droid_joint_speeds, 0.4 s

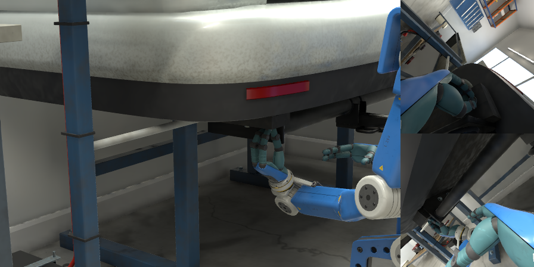R joints -26 18 -35 123 85 -15 6, 346 46 98, 12 99 0, 99 -12 0, 96, tips 15 -12 123, 21 106 124, 4 106 125. L joints 10 5 -19 73 45 103 91, 452 244 189, -2 0 100, -22 -97 -1, 6, tips 17 -36 123, 24 -58 125, 6 -56 123. Torso joints 110. Base. Camera -427 1580 547, 62 -75 -22, -78 -63 -2

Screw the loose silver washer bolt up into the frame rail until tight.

[0.00, 0.00, 0.00, 0.00, 0.00, 0.00, 0.00, 0.00, 0.000, 0.000, 0.000, 0.000, 0.000, 0.000, 0.000, 0.000, 0.000, -0.01, -0.02, 0.03, 0.01, 0.00, 0.00, -0.07, 1.00, 0.006, 0.042, 0.015, 0.004, -0.025, 0.008, 0.000, -0.009, 0.003, 0.000, 0.000, 0.000, 0.000]
